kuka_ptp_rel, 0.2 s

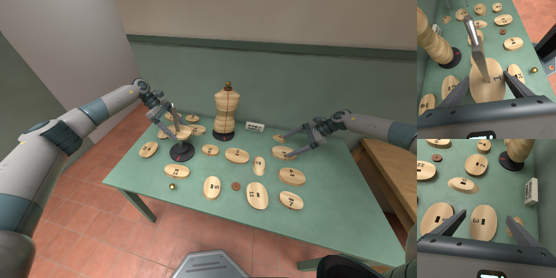R joints 80 68 -102 72 -48 58 -90, 628 -495 74, 20 55 -81, 96 -27 6, 119. L joints 77 27 -75 65 -70 83 -76, 699 95 170, -21 -55 -81, -93 36 0, 99. Torso joints 699. Base. Camera 137 -9 666, 70 -6 -71, -9 -100 0

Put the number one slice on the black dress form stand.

L: PTP_REL {A1 -3.37, A2 -1.17, A3 -0.50, A4 -2.96, A5 -1.27, A6 -2.18, A7 -3.51}
L: GRIP(93.6)
